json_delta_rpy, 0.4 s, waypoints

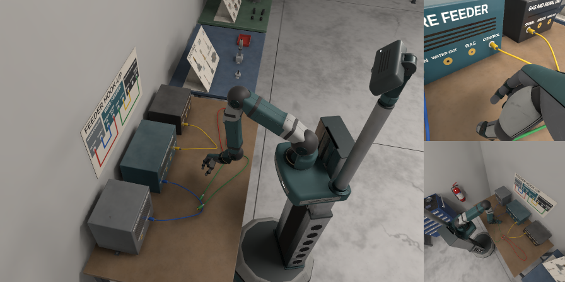R 453 -198 956, 52 30 -80, 22 -95 -21, 22, tips 15 21 125, 15 72 125, 6 43 74. Base. Camera 632 884 2438, -13 -65 -75, -99 15 4

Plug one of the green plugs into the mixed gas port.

{"arm": {"position": {"x": -20.5, "y": 88.9, "z": -47.5}, "rotation": {"roll": -11.9, "pitch": -1.5, "yaw": 19.1}, "thumb": {"thumb_x": 0.1, "thumb_y": -0.8, "thumb_z": -0.5}, "index": {"index_x": -0.1, "index_y": 0.0, "index_z": 0.1}, "middle": {"middle_x": -0.2, "middle_y": 0.3, "middle_z": 0.1}}, "base": {"forward": 0.1, "left": 0.0, "turn_left": 0.0}}
